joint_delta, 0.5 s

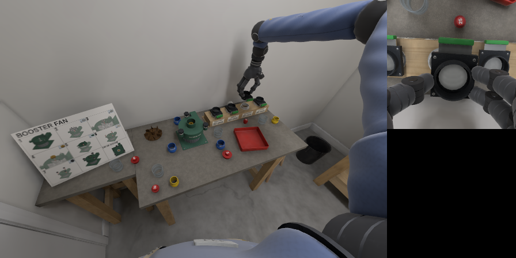R joints 111 40 -131 69 -70 25 17, 921 -508 998, 0 1 -100, -18 98 1, 47, tips 0 -35 176, 15 36 178, -15 35 178. Torso joints 720. Base. Camera 137 -20 1536, 68 -11 -73, -16 -99 0

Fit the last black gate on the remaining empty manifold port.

R448506522459515478451485t500519495i500484497m500486497 B500500500
